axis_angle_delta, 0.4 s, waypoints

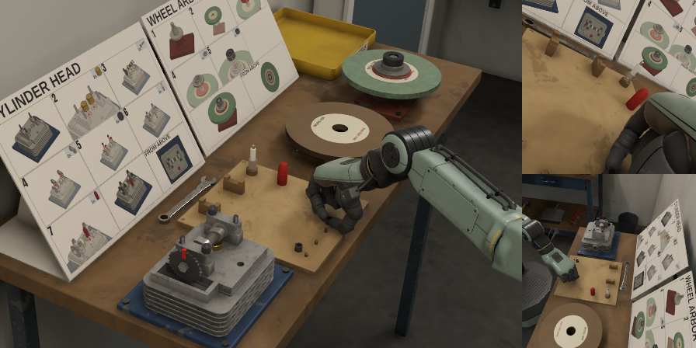R 629 -85 -3, 7 -1 -100, 99 -13 7, 1, tips 22 41 128, 25 68 130, 8 53 78, -13 50 69. Camera -163 904 918, 59 -60 -55, -69 -72 5

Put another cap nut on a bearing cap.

position: 0.0 0.9 5.2; rotation: -0.01 0.00 1.00 6.2; gripper: 0.0; thumb: 0.1 0.6 -0.2; index: 0.1 -0.6 -0.2; middle: 0.0 0.1 -0.2; ring: 0.0 0.2 -0.2
